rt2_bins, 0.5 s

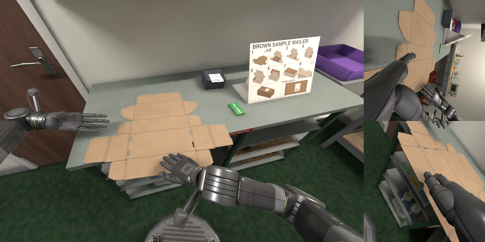R 258 17 851, 0 0 -100, 68 73 0, 30, tips 56 104 74, 27 143 96, 4 153 102, -18 145 98, -39 121 88. L 417 385 990, -31 -89 33, -60 45 66, 96, tips 17 31 114, 27 -143 97, 4 -153 102, -18 -145 98, -38 -123 85. Base. Head 3 45. Camera 101 7 1358, 66 4 -75, 6 -100 0

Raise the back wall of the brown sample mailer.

0 128 128 119 128 128 128 176 128 128 128 128 128 128 128 128 128 128 128 128 128 128 128 160 152 124 97 190 144 0 128 128 128 128 128 128 128 128 128 128 128 128 128 128 128 128 128 128 128 128
